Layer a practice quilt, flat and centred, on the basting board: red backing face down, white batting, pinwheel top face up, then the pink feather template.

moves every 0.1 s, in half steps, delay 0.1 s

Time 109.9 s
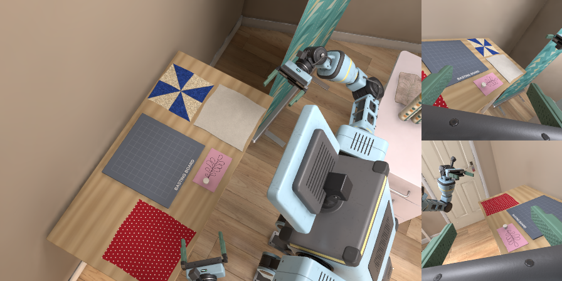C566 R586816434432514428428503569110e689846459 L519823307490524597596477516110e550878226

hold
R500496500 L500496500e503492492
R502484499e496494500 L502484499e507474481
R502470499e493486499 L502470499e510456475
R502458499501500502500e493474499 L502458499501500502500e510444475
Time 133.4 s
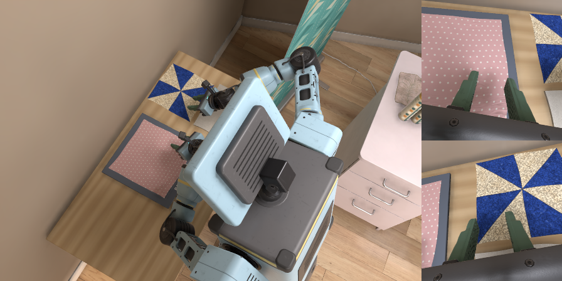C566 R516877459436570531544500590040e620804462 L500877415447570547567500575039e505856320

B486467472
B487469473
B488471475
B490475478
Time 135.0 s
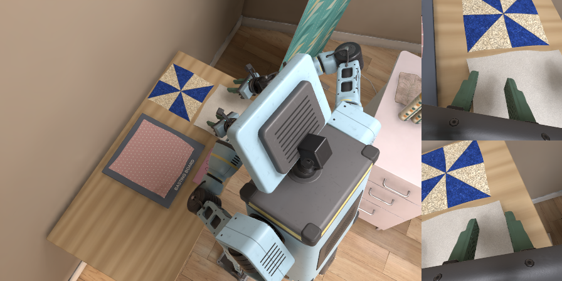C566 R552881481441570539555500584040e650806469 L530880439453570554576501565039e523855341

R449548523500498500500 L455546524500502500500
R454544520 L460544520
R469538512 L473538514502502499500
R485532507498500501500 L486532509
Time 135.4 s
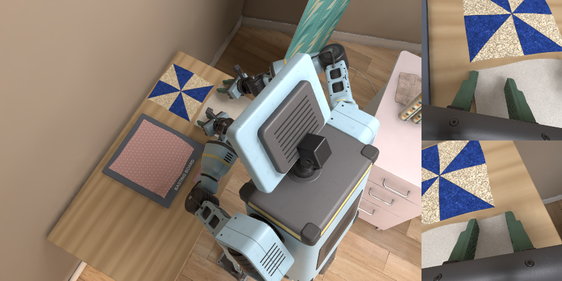C566 R541891485441571539554500584040e638812470 L521890444454570554576501565039e521855341

R494522505 L493522504
R496514501500500500500 L498514501
L500510500
hold
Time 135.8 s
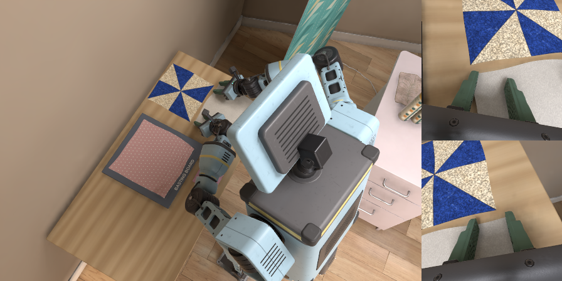C566 R540894486440570539554500584040e637814469 L520893444454570555577500564039e522855341

hold
R500510497499500498490 L501508502497500500490
R499510496499500498490 L501508504497500500490
R498510494499500498490 L502508506499500498490
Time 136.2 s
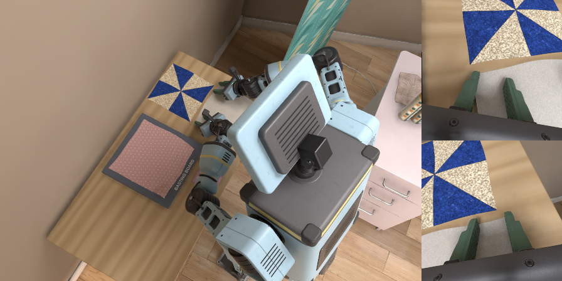C566 R539894486440570539554500584030e637814469 L520893445454570555577500564030e522855341

R499510496499500498490 L501508504499498498490
R498510491499500498490 L501508507497498500490
R499510493499500498490 L501508507497500500490
R501510494497500497491 L501508504497500500492
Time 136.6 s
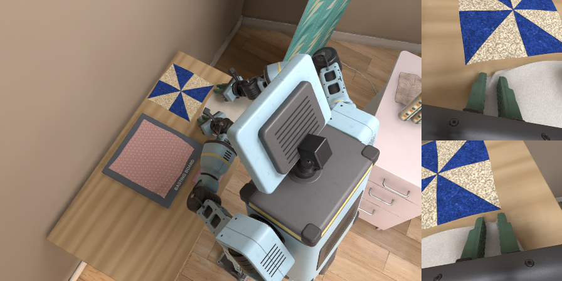C566 R538894484440570539554500584012e636815469 L521893447454570555577500564011e523854343

R500510497497500497494 L498508501497500500494
R502510499499500498494
R502510499499500498495 L497508500
R502510499499500498495
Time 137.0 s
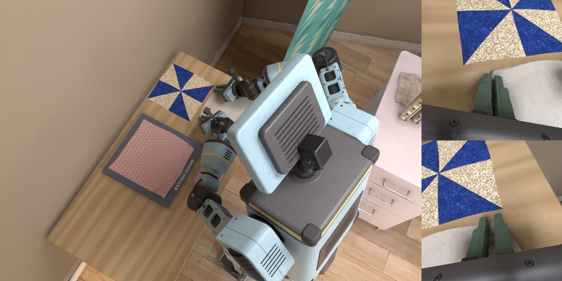C566 R538894484440570539554500584009e636815469 L521893447454570555577500564004e523854343

R502510499500500497495
L497508500499500498490
R502508499 L497506500
R502502499 L497500500
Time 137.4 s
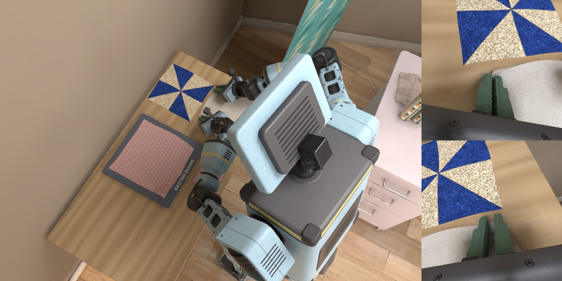C566 R538894484440570539554500584009e636815469 L521893447455570555577500564003e523854343

R502490499 L497490500
R502466499 L498466501
R500440500 L500440500
R500420500 L500420500
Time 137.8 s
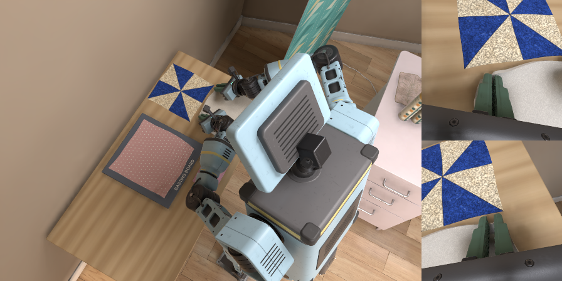C566 R538887484441570539554500584009e638810470 L521886447455571554577500564003e521852344

R502408499 L500410500
R500402500e519444505 L498402501
R500400500 L498400501
R500398500 L501398502
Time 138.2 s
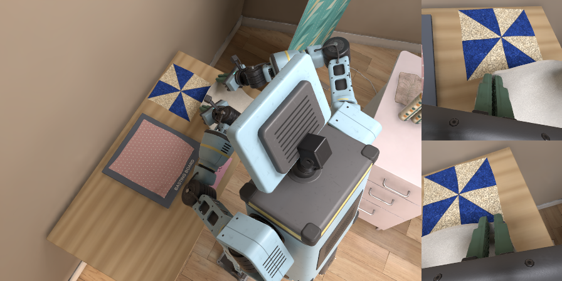C566 R538865484440570539554500584009e642799471 L520865447455571554577500564003e517846348

R500400500 L500398500
R496404495 L496402495e492466525
R490408488 L491408486e490470519
R482422468 L482422468
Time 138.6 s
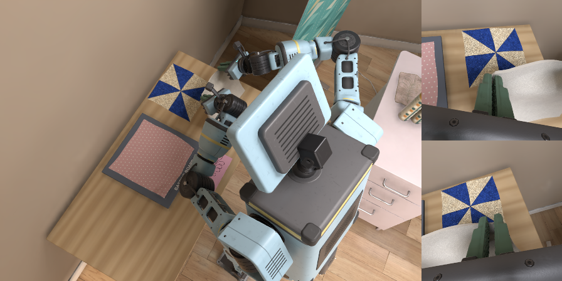C566 R538844482441571539554500584009e645790471 L520843445455571554577500564003e515838353

R471434449 L470434450
R461452434e450470502 L461454434500498500500
R454464424500498500500e439470501 L456466425
R453480420 L454482419
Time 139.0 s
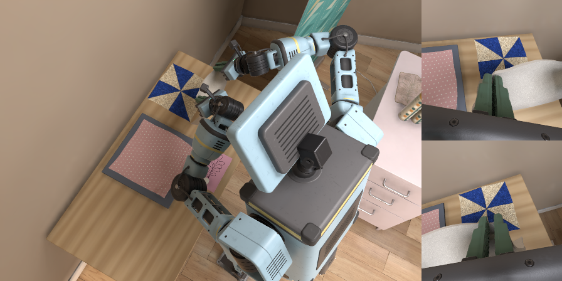C566 R530832469440570538554500584009e635784471 L512831432454570554576500565003e506837347

R454490419 L454496419
R454498419500498500500 L453504417498498501500e465526438
R453500417 L453508417
R453500417500498500500 L456508417499498498500
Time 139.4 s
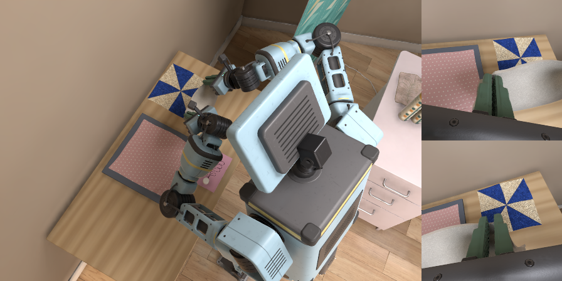C566 R519830450440570538553500585009e618782469 L502831413454570554576500565003e498843333

R454500419 L456506417499498498500
R454502419e412490468 L453506417500498500500
R454502419500498500500e416488463 L454508419500498500500
R454500419 L454508419e461494405
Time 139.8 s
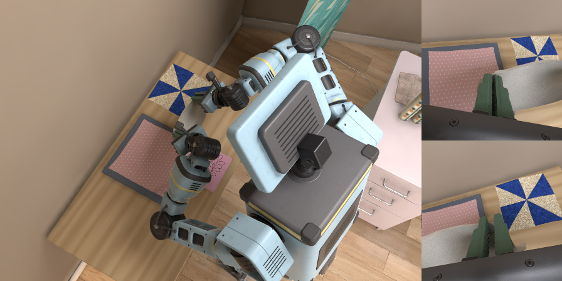C566 R509831432439570537552500585009e599780463 L492832395453571553575500566003e491846316

R454500419 L454506419500498500500e446466389
R457502422499498498500 L457506422e449454384
R459498428 L462504428e468462394
R470502447 L471504446499498498500e488480422
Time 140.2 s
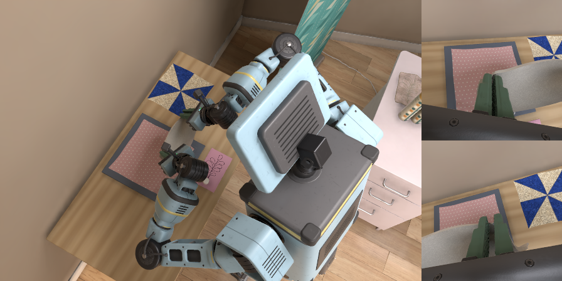C566 R499830415440571536551500586009e582779453 L483833377452570553574500567003e481838291

R481502467 L481504464e498492450
R490498485 L490500485
hold
hold
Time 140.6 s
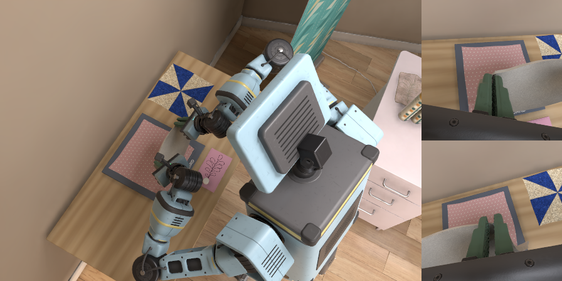C566 R496831410439571536551500586009e578779449 L480833373452571552574500567003e481837284

L500500500
hold
hold
hold
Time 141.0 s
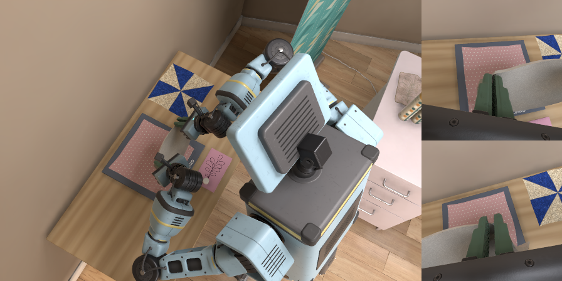C566 R496830410439571536551500586009e578779449 L480833373452571552574500567003e481837284

L499500498
hold
hold
hold
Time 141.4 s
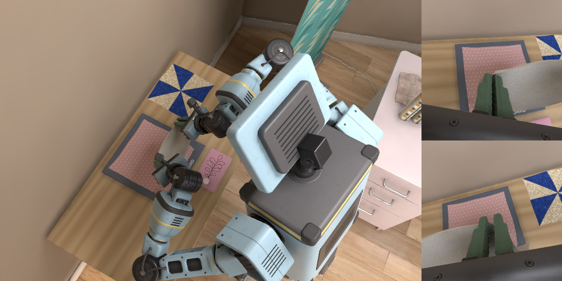C566 R496830410439571536551500586009e578779449 L480833372452571552574500567003e481837284

hold
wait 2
R503506497500500497500 L502500499497500497500
R506510498498500494500 L506498498498500494500
R509514495495500491500 L509496495495500491500
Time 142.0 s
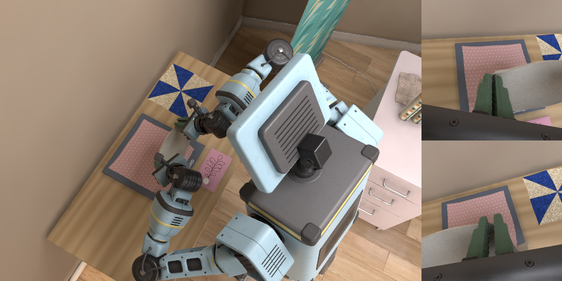C566 R497832410441572535551500586009e578780449 L480833372454572552574499567003e481837285

R511518494494500487500 L511496494493500488500e489482509
R511516494496500488500 L509496495493500488500e485476504
R506510495496500493500 L507496496495500491500e490482500
R503506497 Le494490499
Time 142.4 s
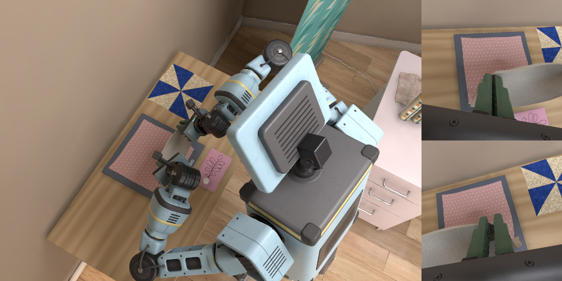C566 R499835409447578533551499586009e577781449 L482832371460578548574496567003e478833286

R500502500499500498500 L502500499
hold
hold
hold
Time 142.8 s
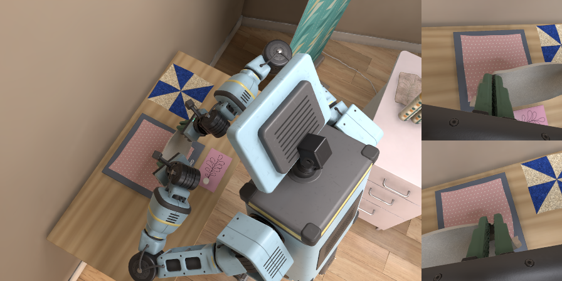C566 R499835409447579532551499586009e577781449 L483832371460578548574496567003e478833286

hold
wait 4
R509514495499500498500 L508514494500500497500e497494487
R515532490497500497500 L515530490498500494500e497490474
R514548489498500494500 L515544487498500494500
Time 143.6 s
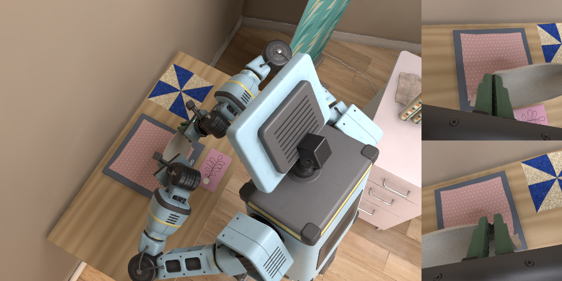C566 R501839408448580531551499586009e577783449 L484836370462579548574495568003e478832283

R508554491 L508552491499500496500
R490562503500500500500 L488558502
R467554517501500504500 L469554515503500503500
R451554525502500506500 L453556525504500507500
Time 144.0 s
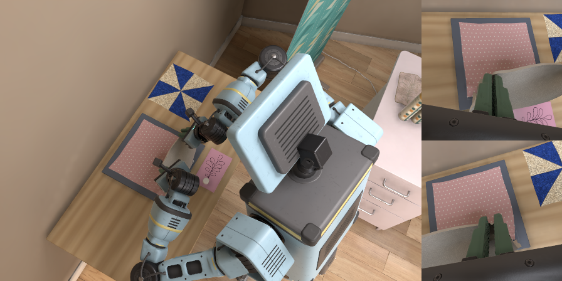C566 R498851408449580531551499586009e575790448 L482847371462580548574494567003e481835277

R443554528504500507500 L443558528504500507500
R439552529504500507500 L440558531505500506500
R439552529504498507500 L438556532506500508500
R438552532505498509500 L438556532505500509500
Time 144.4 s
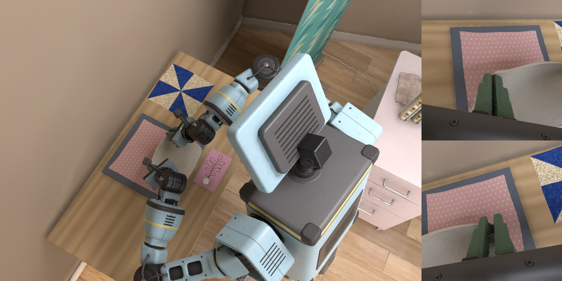C566 R485863415445577533551499586009e572799444 L469860377458576550574497567003e483838275

R438552532503500510500 L438558532504500507500
R439554529502500509500 L441560532504500507500
R440556528502500506500 L443560531505500506500
R443556528504500505500 L444560530504500505500
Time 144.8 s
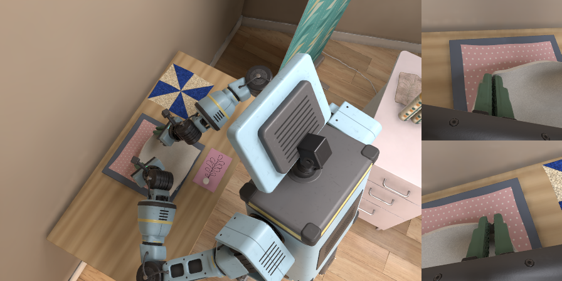C566 R472875422441573535551500586009e568808438 L456873384454572552574499567003e485842279

R445554527502500506500 L446560529503500503500
R454548522 L453554525503500503500
R463542518 L464544519
R475530513 L476530515
